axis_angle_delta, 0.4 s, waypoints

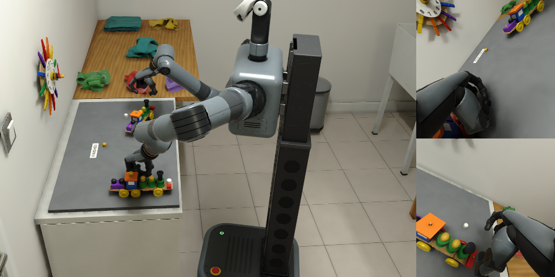R 532 -237 121, -1 -1 -100, 97 -23 -1, 31, tips 17 13 109, 27 79 110, 6 43 73, -13 40 65. L 435 205 28, 0 1 -100, -94 35 0, 5, tips 17 -29 107, 25 -58 108, 6 -44 72, -13 -40 64. Base. Camera 28 1480 1073, 10 -83 -55, -99 -14 3

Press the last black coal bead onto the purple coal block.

right position: 5.5 2.2 -0.2; rotation: 0.01 -0.03 1.00 16.6; thumb: -0.1 -0.1 0.0; index: 0.0 0.1 0.0; middle: 0.0 0.0 0.0; ring: 0.0 0.0 0.1
left position: 3.2 -7.5 2.4; rotation: -0.72 0.09 0.69 0.7; gripper: 0.0; thumb: 0.1 -0.6 -0.2; index: 0.0 0.5 -0.2; middle: 0.0 0.0 -0.5; ring: 0.0 0.0 -0.5
base: 0.0 0.0 0.0
